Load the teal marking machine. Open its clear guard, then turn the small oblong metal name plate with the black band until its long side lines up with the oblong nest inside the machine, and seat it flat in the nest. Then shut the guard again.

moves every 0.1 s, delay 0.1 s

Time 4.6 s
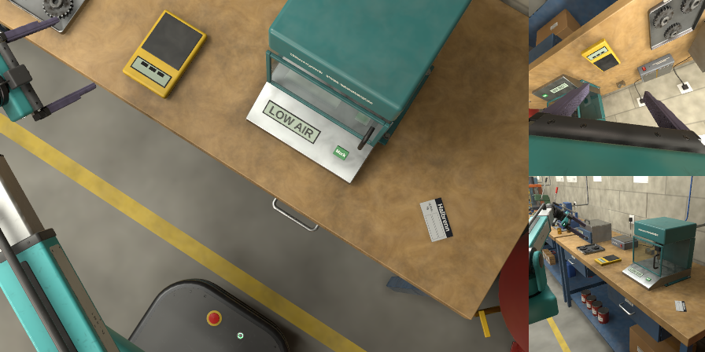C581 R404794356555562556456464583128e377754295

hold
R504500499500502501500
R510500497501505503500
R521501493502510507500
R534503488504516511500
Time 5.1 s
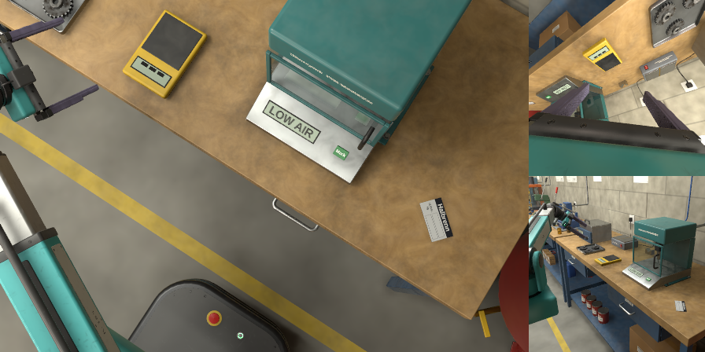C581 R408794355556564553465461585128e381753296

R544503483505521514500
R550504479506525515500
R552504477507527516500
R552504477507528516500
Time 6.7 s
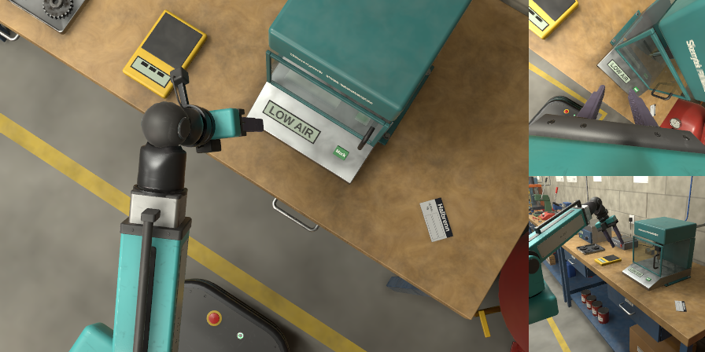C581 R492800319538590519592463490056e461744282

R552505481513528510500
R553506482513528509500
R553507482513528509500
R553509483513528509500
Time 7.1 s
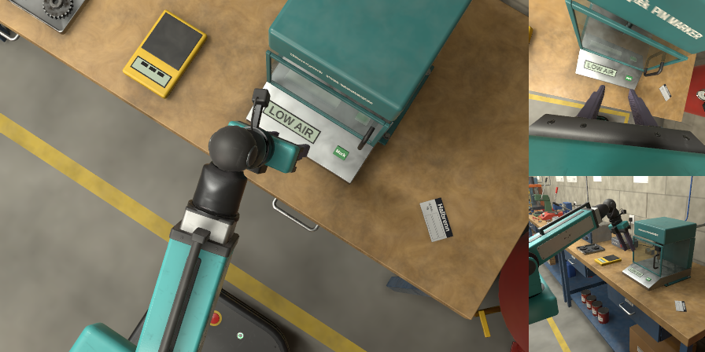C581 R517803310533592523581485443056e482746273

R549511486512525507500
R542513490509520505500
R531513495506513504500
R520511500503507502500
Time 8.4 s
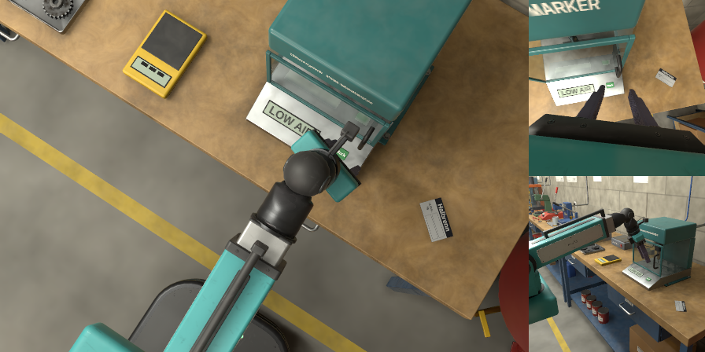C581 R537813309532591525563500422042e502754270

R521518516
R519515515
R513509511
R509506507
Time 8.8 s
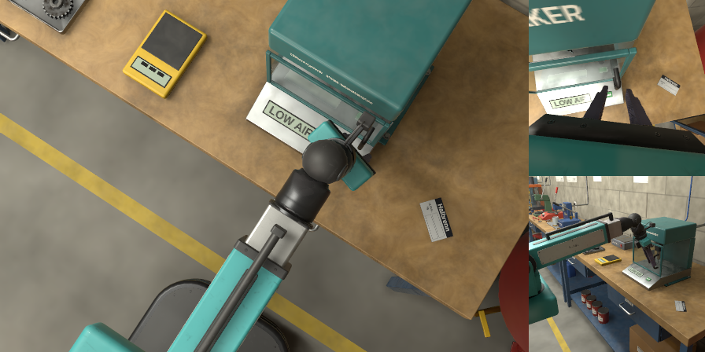C581 R545819314532591525563500422042e509759277

R505503504
hold
hold
R500500500
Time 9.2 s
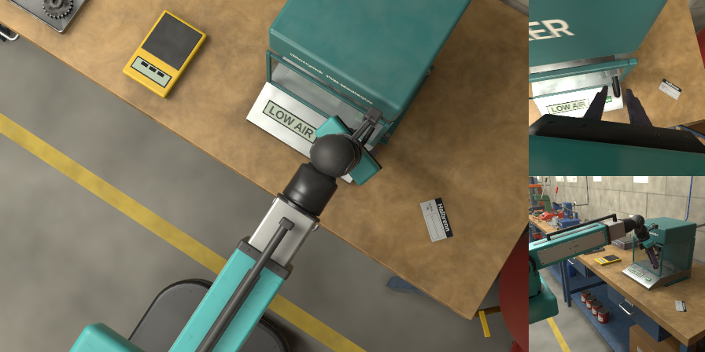C581 R546820316532591525563500422042e510760278

hold
hold
R500500500501500500466
hold
R500500500500500500500
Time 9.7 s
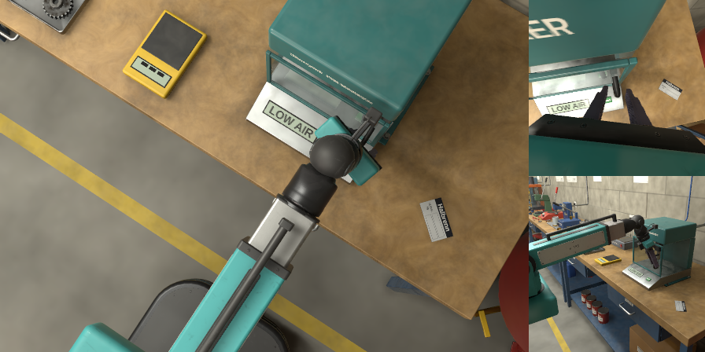C581 R546820316532591526563500422042e510760277

hold
hold
hold
hold
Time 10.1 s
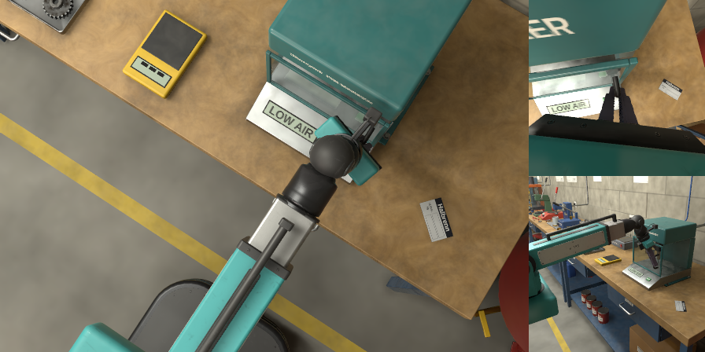C581 R546820316532591526563500422010e510760277

hold
R499499499500502500497
R498499497501504500500
R494499492501508500500
R490499488501513500500
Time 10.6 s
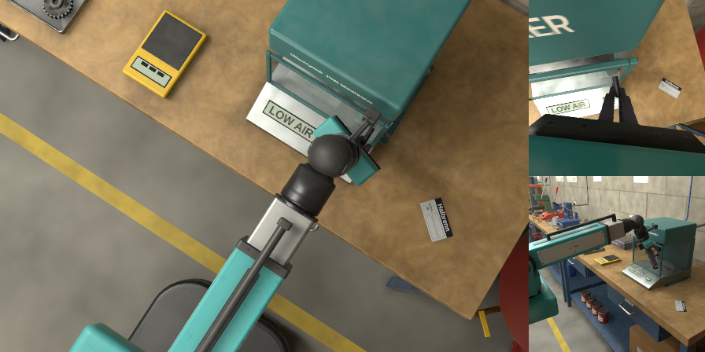C581 R545820314534591524558500419010e508760277

R486499484501518500500
R482499481501522500500
R478499479501524501500
R475499479501525501500
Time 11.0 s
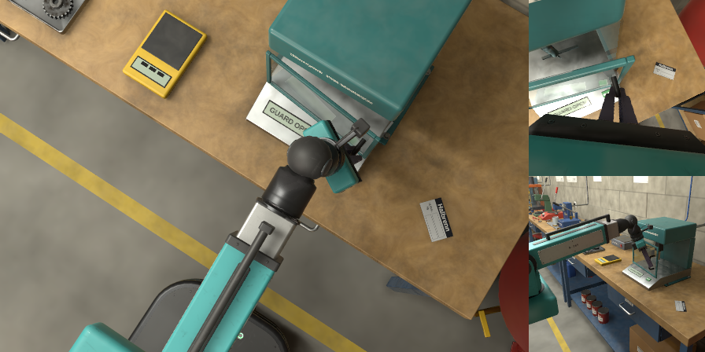C581 R539820308540590515536499407010e497761276

R473499480501525501500
R471498480501525500500
R468498481501525500500
R466498483501525499500
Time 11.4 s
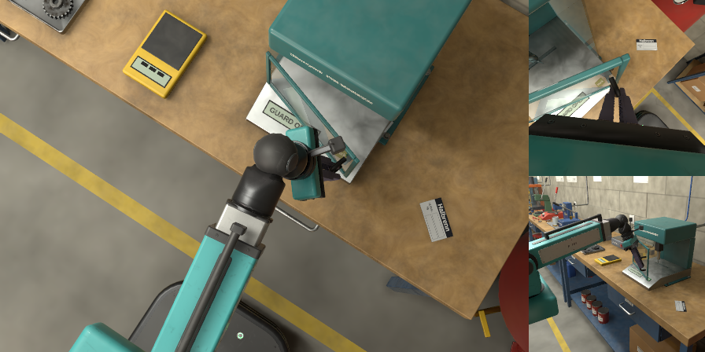C581 R528820299544590499501499400010e486761277

R462498484501525499500
R457498486501524498500
R453498489500523497500
R448498492500521497500
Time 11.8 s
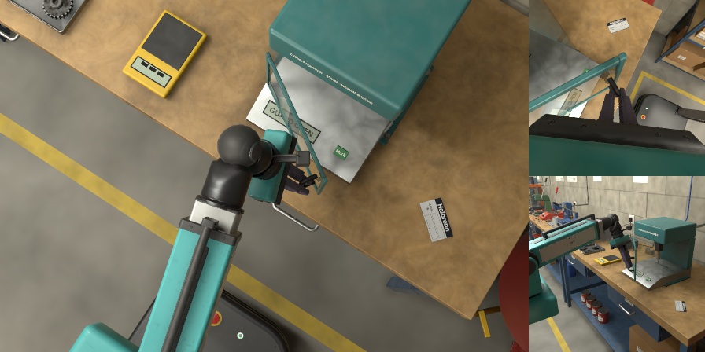C581 R509820292542589481462499408010e472762281

R446498497500516497500
R445498502500509497500
R446498507500502498500
R447498512501494498500
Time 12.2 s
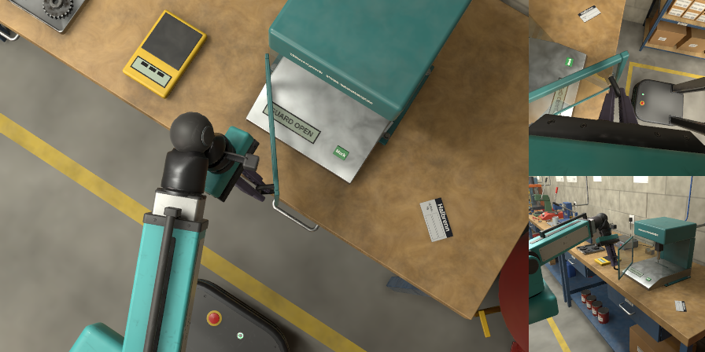C581 R486820292542587474448499415010e454762285

R448499517501487499500
R451499522501482500500
R457499522501481501500
R467499520501482501500
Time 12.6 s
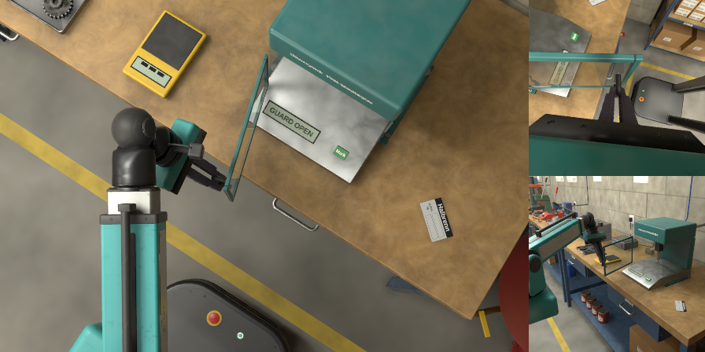C581 R468820298546587482464500407010e435762286

R477499516500486502500
R485499511500490502500
R491499506500494501532
hold
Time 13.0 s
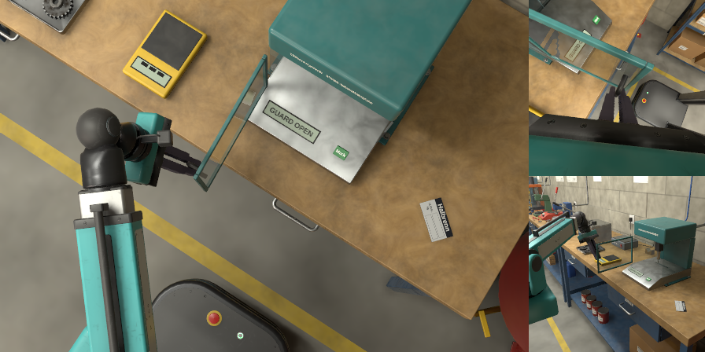C581 R459820305548587492482501402010e428762286

hold
R500499500
hold
hold
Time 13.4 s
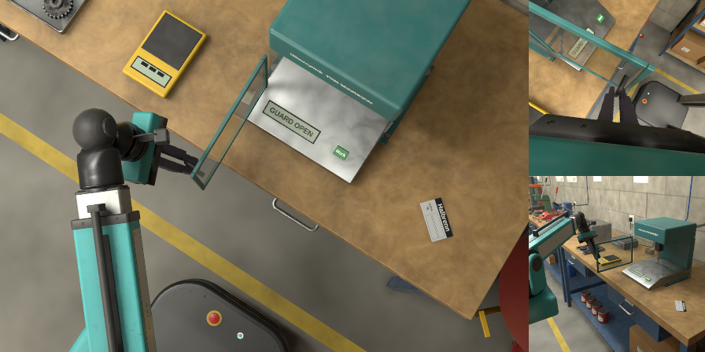C581 R459820305548587492482501402042e428762286

hold
hold
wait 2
R495496501
R489490503
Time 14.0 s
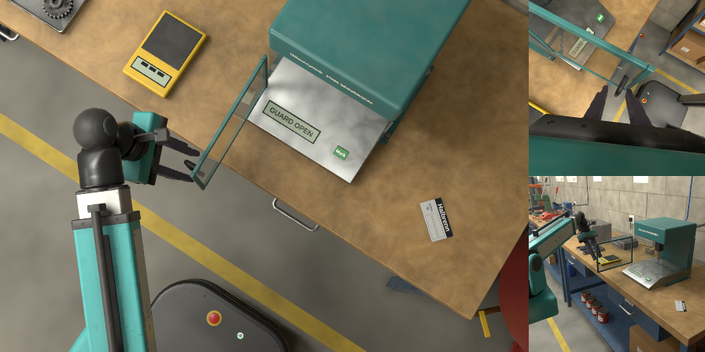C581 R458819305548588492482500402042e428762286

R484478505500499500500
R483467508501498500500
R491455511502496500500
R503446513503495500500
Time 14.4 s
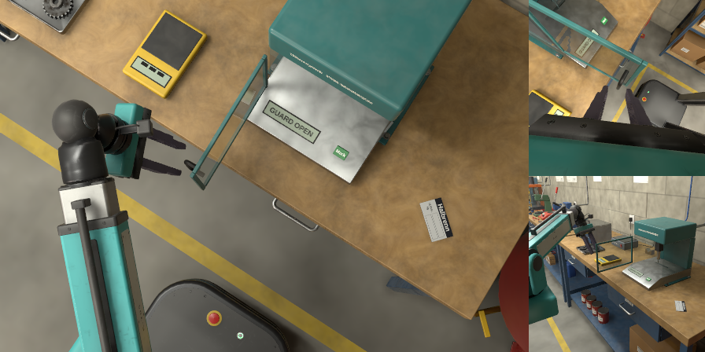C581 R452806308548588495486502401042e423751288

R518444511502494499500
R530448509502493498540
R542461504501494498540
R551475499499495498540
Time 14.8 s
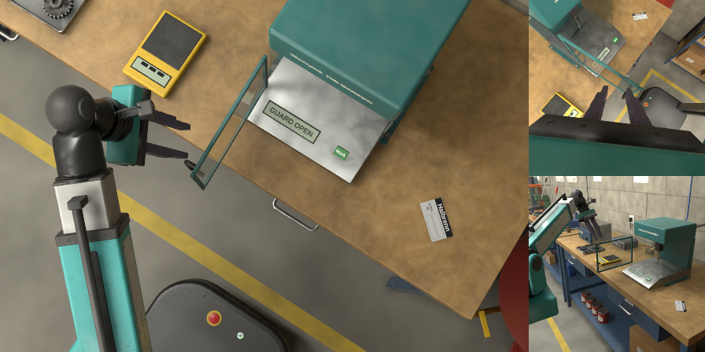C581 R463785312549587502495505400042e431733287

R559491495497496497540
R562503493497496497540
R562513491498497497540
R561518490498497498530
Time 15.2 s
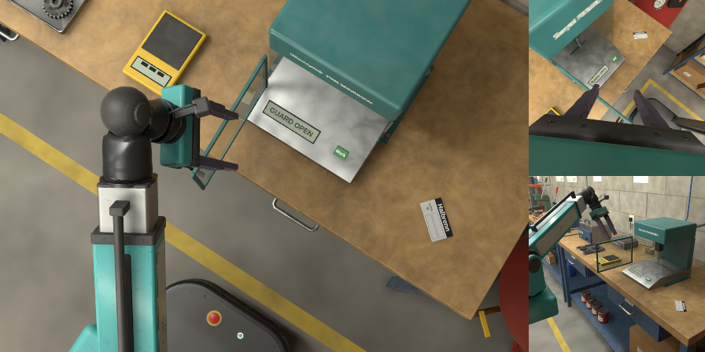C581 R491786308551586501501501400082e450734285

R560522489498497498500
R558525488499497497500
R557527487499497497500
R556528487499496497500
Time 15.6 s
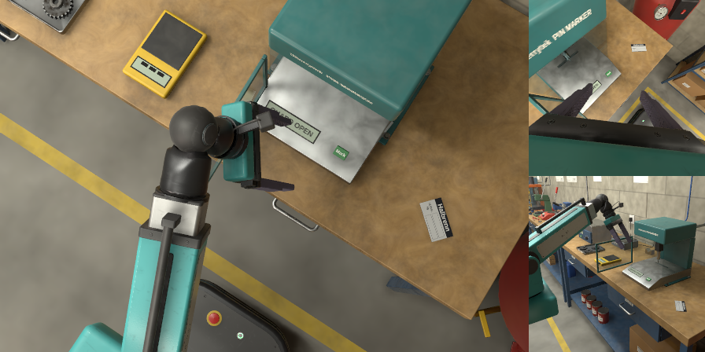C581 R512795304553585501504499400112e469743280

R556529487499496498500
R556530486500497498500
R555531487500497497500
R555531487500496497500
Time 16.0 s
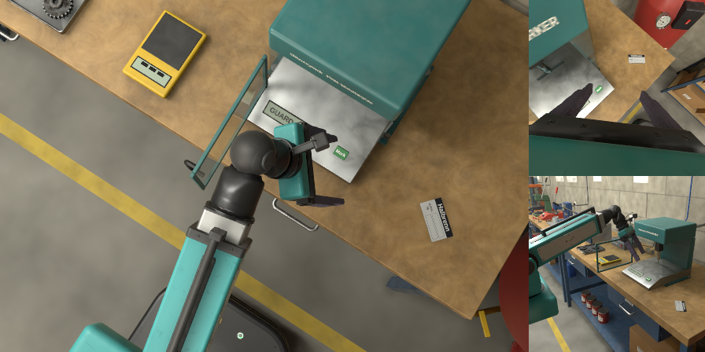C581 R536807298555583503509498400112e487754274

R554532487500495497500
R554532486501495497500
R553533486501495496500
R552533486502495496500
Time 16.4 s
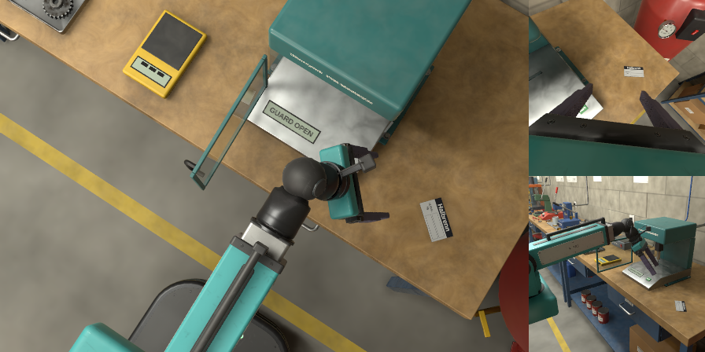C581 R558820292558581508516498401112e503767266

R551534485502495496500
R551535483502495495500
R548537482502495494500
R544537482503496495500
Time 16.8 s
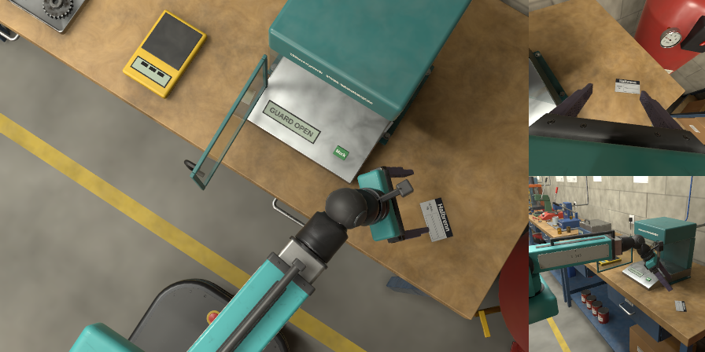C581 R579835285563577514524499403112e518781257

R535535485502497496500
R525531489502498497500
R515523494501499498500
R507515498
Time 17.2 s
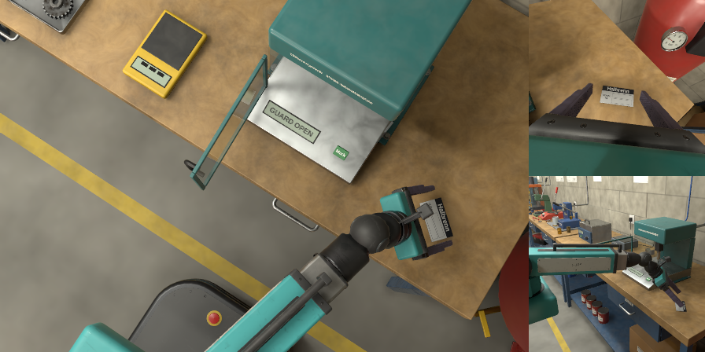C581 R591848280565573518527500404112e527793251

R503509499
hold
R500502500
R500501500
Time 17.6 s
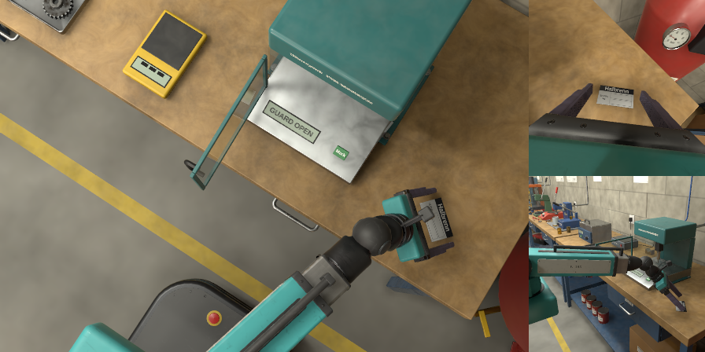C581 R592850280566573518527500404112e527795251

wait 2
R501501500
R502503501
R502505501
R502505501
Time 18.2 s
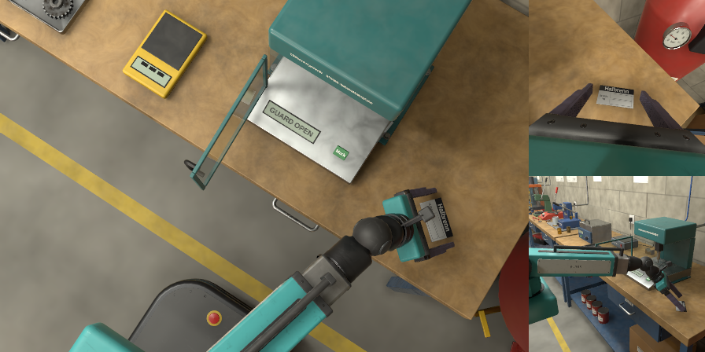C581 R592851280565573518527500404112e528796251

R502505500
R501505500
R500506500
R500506500
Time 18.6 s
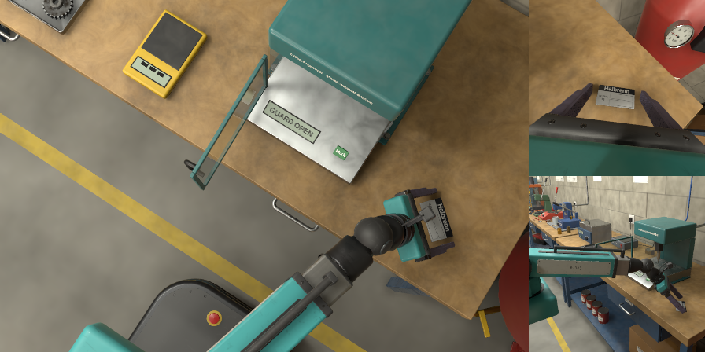C581 R593853280566573518527500404112e528798252

R500506500
R500500500
hold
hold
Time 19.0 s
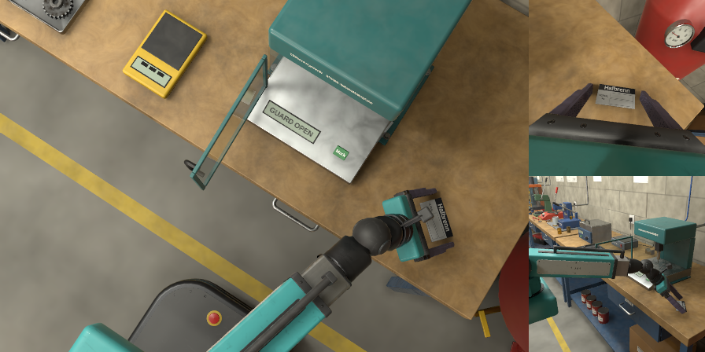C581 R593854280566573518527500404112e528798252

hold
hold
hold
R500500500500500500467
hold
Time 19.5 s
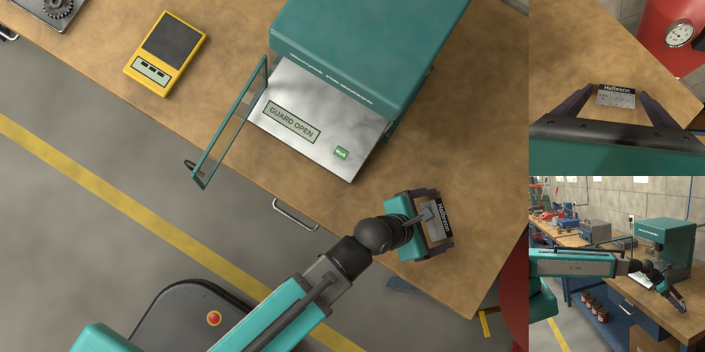C581 R593854280566573518527500404112e528798251

hold
hold
hold
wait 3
R500493501
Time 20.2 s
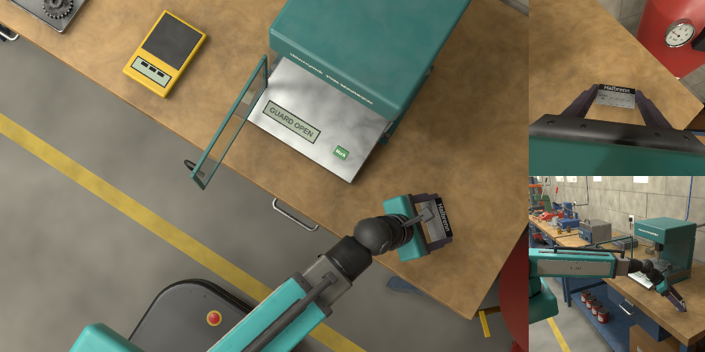C581 R593854280566573518527500404089e528798251

R499485501
R494474503499499501500
R486467506498497502500
R472465513496494504500
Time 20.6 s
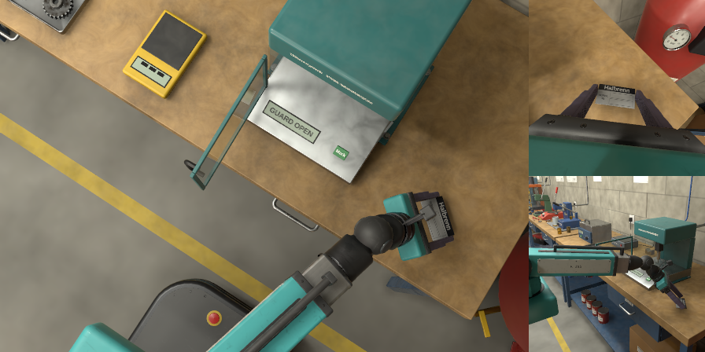C581 R591846281565574518528500404089e526789252

R459469521495490506500
R450475527494488507500
R447480530494487507500
R446484533495486506500
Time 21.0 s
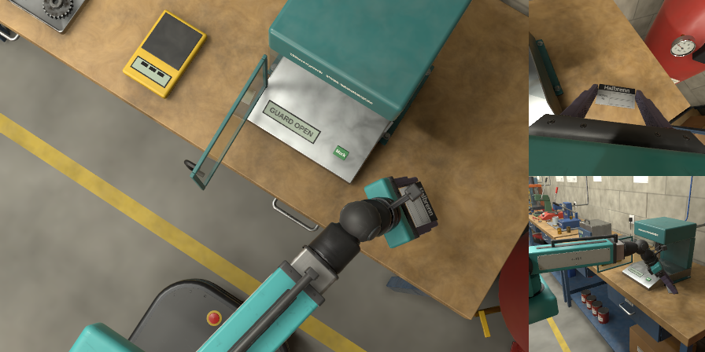C581 R571833292554581521543495410089e516776259

R447488536496485505500
R448492539499485503500
R450494543501485501500
R453497547503484500500
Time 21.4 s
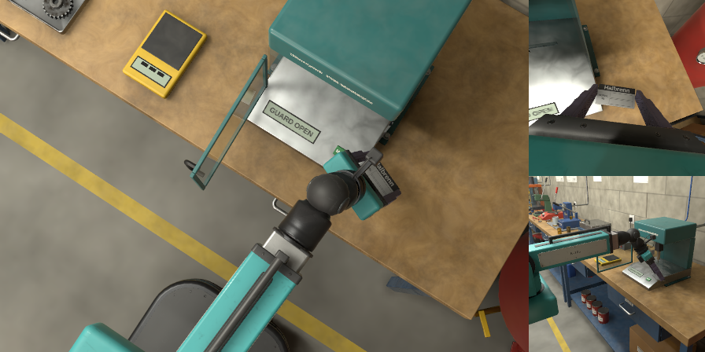C581 R549828308546584529561494421089e503771267

R457500550506483498500
R461502553509483497500
R465504553511483496500
R475505547510486496500
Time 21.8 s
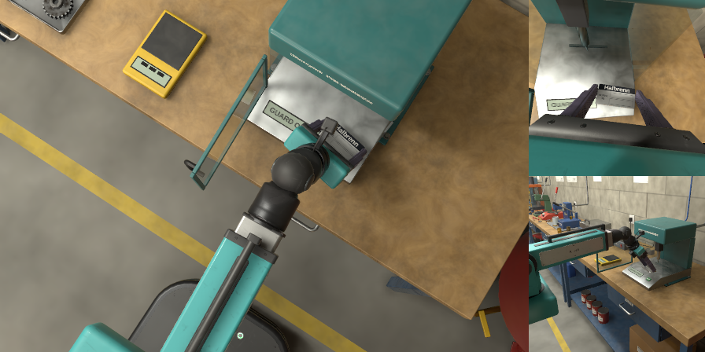C581 R532829329540578548578498438089e493775274

R486507539508490497500
R495507527505494499500
R501506517
R502503508
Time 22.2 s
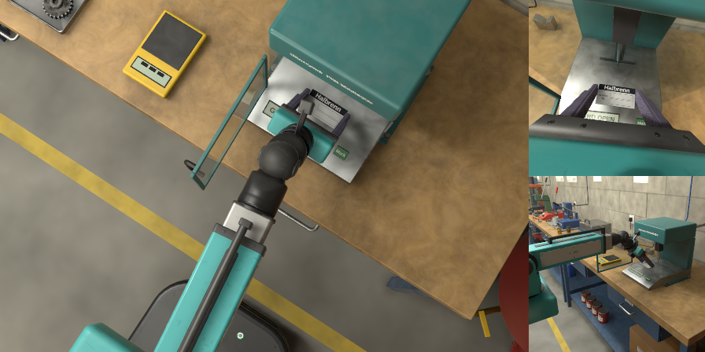C581 R528832341537573557584500446089e492780279

R502501503
R501500501500500499500
hold
hold
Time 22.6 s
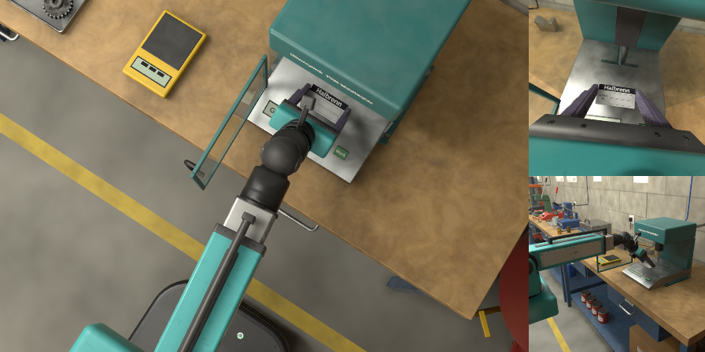C581 R529832343537573557584500446089e492780280

hold
R502502502
R504504506
R507507512
